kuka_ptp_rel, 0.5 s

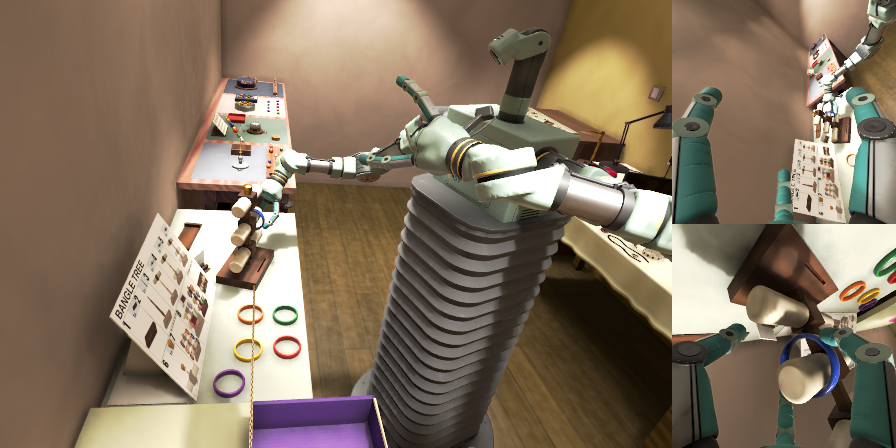R joints 3 46 14 77 103 -74 -70, 493 -513 146, 65 36 -67, 22 75 62, 90, tips 0 -56 147, 43 28 147, -43 28 146. L joints 120 61 -106 106 -9 55 154, 445 119 669, 1 -100 -7, -92 2 -40, 142, tips 0 82 147, 71 -41 147, -71 -41 147. Torso joints 480. Base. Camera 913 712 890, -45 -74 -49, -88 46 11

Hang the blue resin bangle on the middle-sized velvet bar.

R: GRIP(78.5)
R: SET_index({index_x 6.5, index_y 1.4, index_z 1.1})
R: SET_middle({middle_x -5.5, middle_y 1.4, middle_z 1.1})
